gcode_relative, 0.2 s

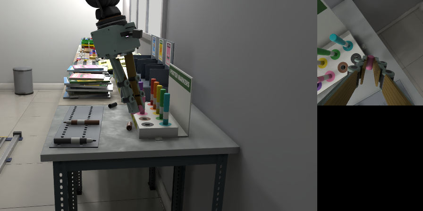R 934 -423 119, 29 -11 -95, -64 -76 -11, 18. Base. Camera 823 -1379 388, 18 94 -27, 98 -18 4

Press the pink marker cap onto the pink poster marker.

G91 G1 X5.5 Y20.9 Z14.6 A-4.7 B-6.9 C2.7 S0.0
